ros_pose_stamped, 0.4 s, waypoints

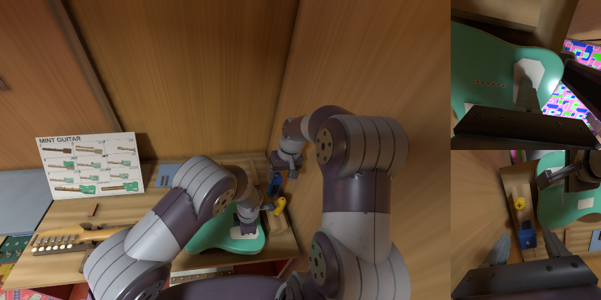R 430 -250 253, 1 0 -100, 0 100 0, 66. L 324 -114 88, 0 0 -100, -100 1 0, 0. Base. Camera 23 -10 810, 71 -7 -70, -10 -99 0
right_pose: {position: {x: 0.4302, y: -0.2503, z: 0.2532}, orientation: {x: 0.001, y: 1.000, z: 0.000, w: 0.007}}
right_gripper: {position: 0.0662}
left_pose: {position: {x: 0.3239, y: -0.1136, z: 0.0876}, orientation: {x: 0.705, y: -0.710, z: 0.000, w: 0.002}}
left_gripper: {position: 0.0000}
base: {forward: 0.0000, left: 0.0000, turn_left: 0.000}

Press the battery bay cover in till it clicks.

right_pose: {position: {x: 0.4308, y: -0.2504, z: 0.2540}, orientation: {x: 0.001, y: 1.000, z: 0.000, w: 0.007}}
left_pose: {position: {x: 0.3902, y: -0.0584, z: 0.0973}, orientation: {x: 0.705, y: -0.709, z: 0.000, w: 0.003}}
base: {forward: 0.0001, left: -0.0003, turn_left: 0.000}
